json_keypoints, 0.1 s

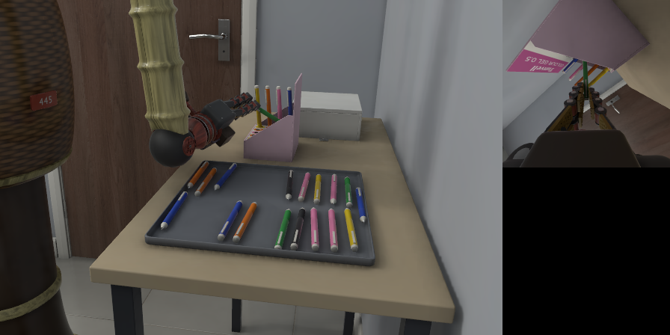R 468 335 108, 11 99 8, -61 13 -78, 9. Base. Camera 893 -656 347, -36 87 -34, 92 39 2
{"arm": {"points": [454.9, 216.6, 98.5, 476.5, 333.6, 119.8, 458.7, 337.4, 96.9]}, "base": [0.0, 0.0, 0.000]}

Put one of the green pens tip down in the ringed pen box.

{"arm": {"points": [454.6, 215.9, 99.0, 472.7, 333.7, 116.3, 460.4, 336.2, 100.2]}, "base": [-0.2, 0.2, 0.000]}
